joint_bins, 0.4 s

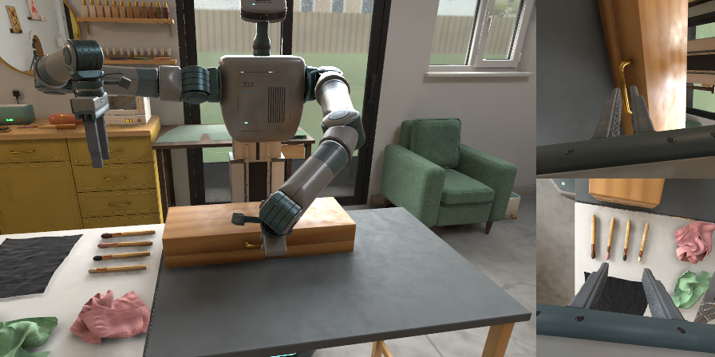R joints 122 83 -106 121 -78 102 -51, 424 -482 308, -1 0 -100, 100 1 -1, 58. L joints 81 -7 -111 41 -47 102 -44, 543 -59 92, -72 0 -70, -70 -1 72, 16. Torso joints 745. Base. Camera 1376 -188 600, -92 15 -36, 15 99 1

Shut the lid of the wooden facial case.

128 128 128 128 128 128 128 116 133 130 131 132 130 131 132 32 128 128 128 128
